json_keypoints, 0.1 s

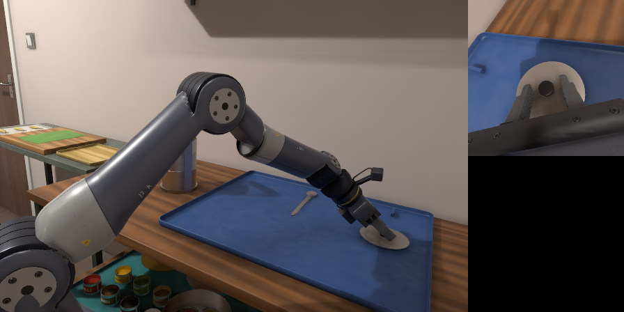R 669 -411 31, 38 -66 -64, -86 -50 0, 44. Base. Camera -133 -445 401, 83 49 -28, 52 -85 5
{"arm": {"points": [622.5, -331.8, 108.1, 696.2, -395.2, 30.8, 640.9, -427.3, 30.8]}, "base": [0.0, 0.0, 0.000]}

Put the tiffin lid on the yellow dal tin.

{"arm": {"points": [622.1, -331.4, 108.2, 678.6, -404.8, 30.8, 657.8, -416.8, 30.9]}, "base": [0.1, -0.1, 0.000]}
